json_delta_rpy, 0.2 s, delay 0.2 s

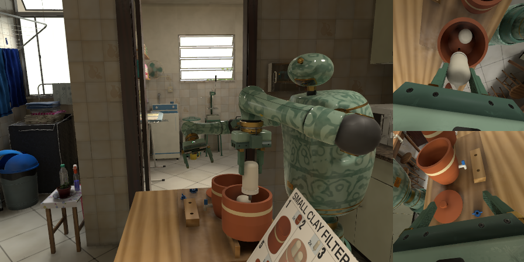R 525 -172 161, -19 73 -66, 98 13 -14, 110. L 411 285 271, 1 1 -100, -99 -13 -1, 47. Base. Camera 635 1065 540, -8 -98 -18, -100 8 -2

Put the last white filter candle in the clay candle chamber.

{"left": {"position": {"x": -0.4, "y": -0.2, "z": -33.2}, "rotation": {"roll": -0.4, "pitch": 0.1, "yaw": 0.0}, "grip": 0.33}}
